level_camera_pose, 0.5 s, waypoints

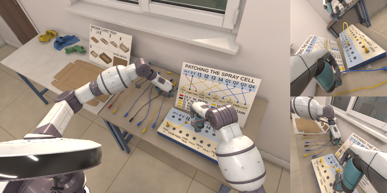R 121 863 494, -19 98 -2, -9 1 100, 19, tips 24 30 133, 25 85 135, 9 54 93. L -5 959 749, 5 99 13, -94 0 35, 0, tips 24 -49 134, 28 -65 136, 9 -54 86. Base. Camera 1084, -11 78 62, 99 14 0
R530716374481598498491501600019t500500500i500500500m500500500 L499740437505599513406500535000t500500500i500500500m500500500 B500500500

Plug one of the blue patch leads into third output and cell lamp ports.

R540724373476597501505500600019t500501499i499501501m500501500 L504712430505599513406500534000t500497498i500504497m500500499
